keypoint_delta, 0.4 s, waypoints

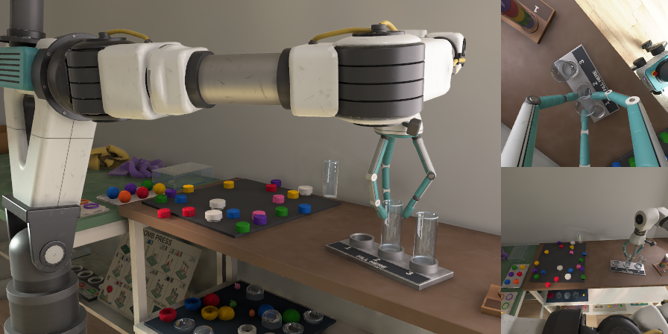R 267 287 935, 0 100 0, -89 0 46, 33, tips 0 -21 199, 20 12 199, -20 12 199. Base. Camera 388, 0 21 98, 100 0 0

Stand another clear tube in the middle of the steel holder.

R500504500486499508513499494t500507498i488494496m512494497 B500500500
